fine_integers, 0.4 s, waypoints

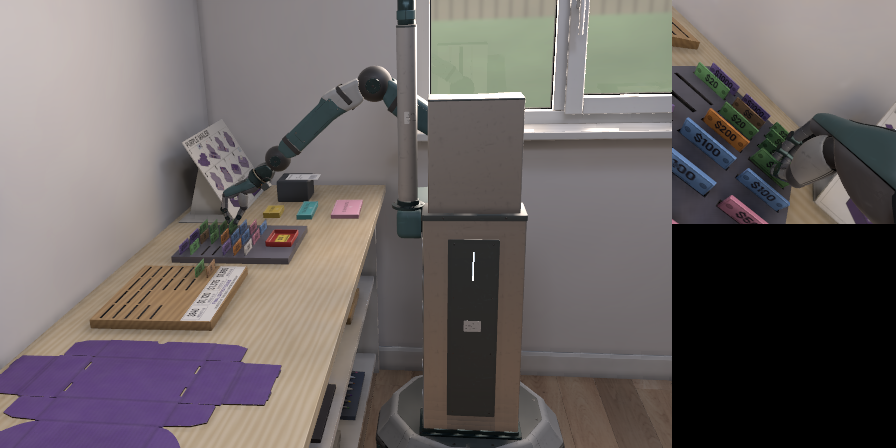R 53 704 52, 0 17 -99, 1 99 17, 0, tips 15 39 124, 24 54 125, 7 53 126. Base. Camera -1948 92 698, 94 14 -31, 13 -99 -4
5312,70378,5190,181,31289,2687,0,1500,3930,12395,2359,5387,12523,709,5315,12562,0,0,0

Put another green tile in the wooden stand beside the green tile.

9359,71617,9391,-162,30712,1653,0,1573,4600,12171,2303,5126,12437,622,4956,12392,48,0,-1
